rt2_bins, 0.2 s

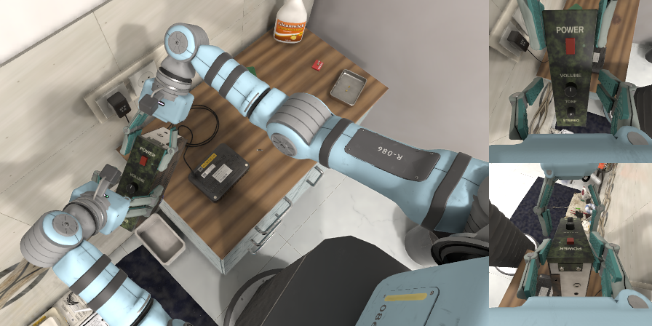R 549 -73 338, -3 70 -71, 98 16 11, 65. L 544 -14 297, 20 -62 -76, -98 -16 -12, 92. Camera 247 53 952, 20 -34 -92, -80 -59 4

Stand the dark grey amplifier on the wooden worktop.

0 128 128 128 128 128 128 137 127 129 129 128 128 128 59
